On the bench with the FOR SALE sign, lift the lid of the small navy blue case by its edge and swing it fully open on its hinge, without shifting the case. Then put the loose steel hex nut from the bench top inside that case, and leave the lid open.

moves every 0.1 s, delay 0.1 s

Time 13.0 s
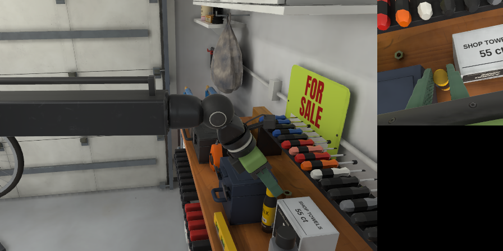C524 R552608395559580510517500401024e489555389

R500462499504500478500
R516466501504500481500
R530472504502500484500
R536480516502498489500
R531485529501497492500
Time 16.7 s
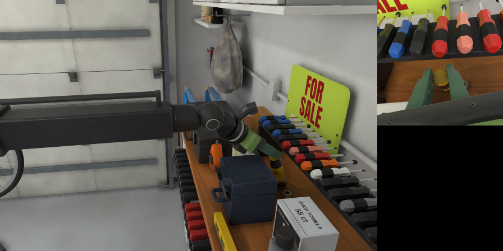C524 R566609439578557527532500405024e488571418

R499499483500502499500
R497499475500503499500
R497500471500503500500
R497500472500503500500
R497500474
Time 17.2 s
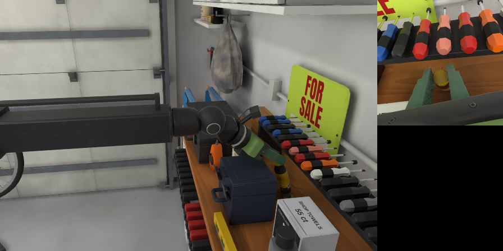C524 R566609430579557524529500404024e488571412

R497500475500503500500
R498500474500503500500
R498500475500503500500
R498500475499503500500
R497500474
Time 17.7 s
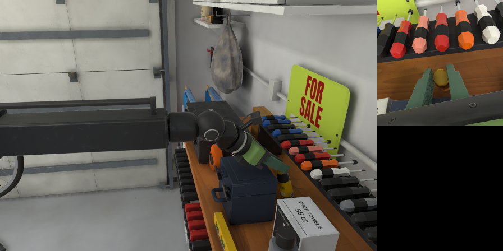C524 R565609420580557521525500403024e487571404

R498499478500502500500
R498499485
R499499495500501500500
R500500503
R500500512500499500500
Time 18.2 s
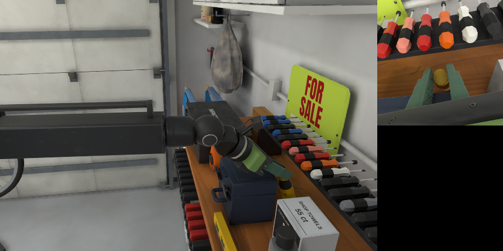C524 R564609413580557520524500403024e486571398

R500500519
R500499522500498500500
R500499521500498499500
R500499514
hold
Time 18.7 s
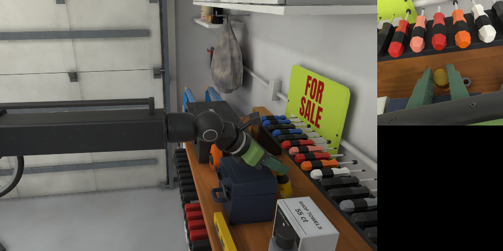C524 R564609420580557521525500403024e486571404

R499500503500499500500
hold
hold
hold
R505499496
R510499493500501500500
